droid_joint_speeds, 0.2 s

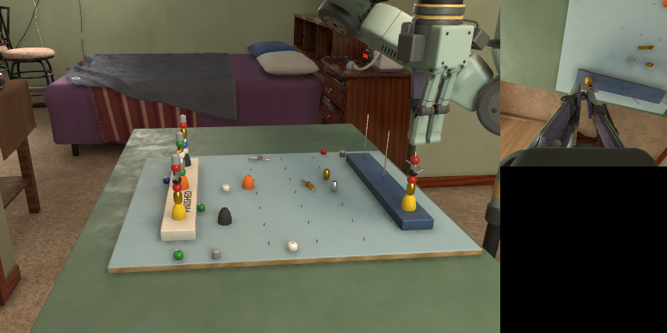R joints 38 113 -56 125 -51 101 -96, 477 173 162, 0 0 -100, 25 -97 0, 9. Torso joints 599. Base. Camera 774 783 355, -7 -93 -37, -100 8 0

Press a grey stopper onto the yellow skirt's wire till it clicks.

[0.21, 0.09, 0.03, 0.06, 0.12, -0.07, 0.50, 1.00, 0.000, 0.000, 0.000, 0.00]
